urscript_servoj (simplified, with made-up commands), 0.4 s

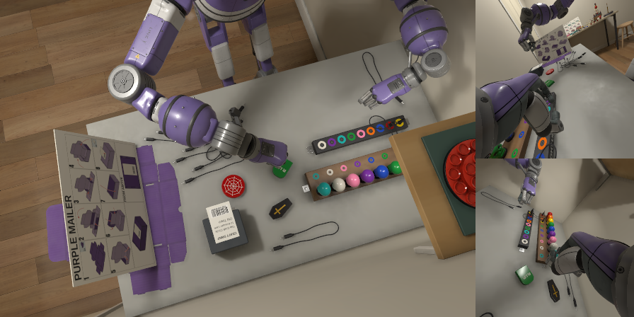R joints 81 59 -57 102 90 -58 -23, 523 -193 208, 8 7 -99, 56 82 10, 0, tips 35 65 102, 21 42 64, 5 40 64, -10 38 59. L joints 65 46 -42 77 107 -82 -70, 479 192 119, -12 -23 -97, -6 97 -23, 11, tips 18 -29 106, 18 -65 108, 6 -43 74, -10 -40 66. Torso joints 468. Base. Camera 680 -398 1181, -20 12 -97, 47 88 1
right: servoj([1.4075, 1.0344, -0.9935, 1.7717, 1.5686, -1.0103, -0.3958])
right: rq_move(255)
right: set_thumb([0.035, 0.065, 0.102])
right: set_index([0.021, 0.042, 0.064])
right: set_middle([0.005, 0.040, 0.064])
right: set_ring([-0.010, 0.038, 0.059])
left: servoj([1.1384, 0.7961, -0.7351, 1.3500, 1.8733, -1.4270, -1.2197])
left: rq_move(227)
left: set_thumb([0.018, -0.029, 0.106])
left: set_index([0.018, -0.065, 0.108])
left: set_middle([0.006, -0.043, 0.074])
left: set_ring([-0.010, -0.040, 0.066])
set_torso([0.468])
set_base([0.000, 0.000, 0.0000])

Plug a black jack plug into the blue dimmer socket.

right: servoj([1.4295, 1.0122, -0.9902, 1.7512, 1.5730, -1.0345, -0.3886])
right: set_index([0.020, 0.042, 0.064])
right: set_middle([0.005, 0.039, 0.064])
right: set_ring([-0.010, 0.038, 0.058])
left: servoj([1.1983, 0.7834, -0.7968, 1.1262, 1.7365, -1.5889, -1.6398])
left: rq_move(228)
left: set_middle([0.006, -0.044, 0.073])
set_base([0.000, 0.000, 0.0002])
